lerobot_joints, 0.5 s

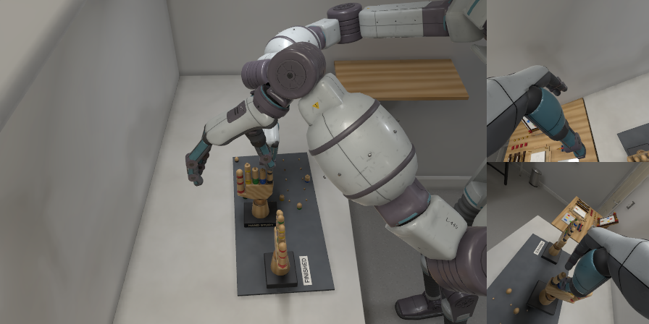R joints 74 46 -67 95 97 -64 -40, 680 -118 259, 1 3 -100, 16 99 3, 10, tips 21 37 153, 24 79 155, 9 56 91. L joints 87 33 -42 90 49 -101 35, 805 206 570, 0 0 -100, -100 0 0, 119, tips 22 14 152, 30 -130 154, 6 -130 154. Torso joints 554. Base. Camera 841 861 1215, -6 -72 -69, -99 14 -5
{"right_j1.pos": 74.4, "right_j2.pos": 45.7, "right_j3.pos": -66.7, "right_j4.pos": 95.3, "right_j5.pos": 96.5, "right_j6.pos": -64.1, "right_j7.pos": -40.5, "right_grip.pos": 8, "right_thumb_x.pos": 21.3, "right_thumb_y.pos": 37.3, "right_thumb_z.pos": 153.0, "right_index_x.pos": 23.6, "right_index_y.pos": 79.3, "right_index_z.pos": 154.8, "right_middle_x.pos": 8.8, "right_middle_y.pos": 55.6, "right_middle_z.pos": 91.2, "left_j1.pos": 86.9, "left_j2.pos": 33.3, "left_j3.pos": -42.3, "left_j4.pos": 89.9, "left_j5.pos": 48.9, "left_j6.pos": -100.8, "left_j7.pos": 34.6, "left_grip.pos": 100, "left_thumb_x.pos": 21.6, "left_thumb_y.pos": 13.6, "left_thumb_z.pos": 151.9, "left_index_x.pos": 29.9, "left_index_y.pos": -129.6, "left_index_z.pos": 153.6, "left_middle_x.pos": 5.8, "left_middle_y.pos": -130.1, "left_middle_z.pos": 154.5, "t1.pos": 554.3, "forward.pos": 0.0, "left.pos": 0.0, "turn_left.pos": 0.0}

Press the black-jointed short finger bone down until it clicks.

{"right_j1.pos": 70.0, "right_j2.pos": 48.4, "right_j3.pos": -62.9, "right_j4.pos": 94.8, "right_j5.pos": 102.6, "right_j6.pos": -60.7, "right_j7.pos": -47.3, "right_grip.pos": 8, "right_thumb_x.pos": 21.1, "right_thumb_y.pos": 37.0, "right_thumb_z.pos": 153.1, "right_index_x.pos": 22.8, "right_index_y.pos": 78.6, "right_index_z.pos": 154.7, "right_middle_x.pos": 8.8, "right_middle_y.pos": 54.3, "right_middle_z.pos": 92.8, "left_j1.pos": 86.9, "left_j2.pos": 33.3, "left_j3.pos": -42.2, "left_j4.pos": 89.9, "left_j5.pos": 48.9, "left_j6.pos": -100.7, "left_j7.pos": 34.6, "left_grip.pos": 100, "left_thumb_x.pos": 21.6, "left_thumb_y.pos": 13.6, "left_thumb_z.pos": 151.9, "left_index_x.pos": 29.9, "left_index_y.pos": -129.6, "left_index_z.pos": 153.6, "left_middle_x.pos": 5.8, "left_middle_y.pos": -130.1, "left_middle_z.pos": 154.5, "t1.pos": 554.1, "forward.pos": 0.1, "left.pos": 0.0, "turn_left.pos": 0.0}
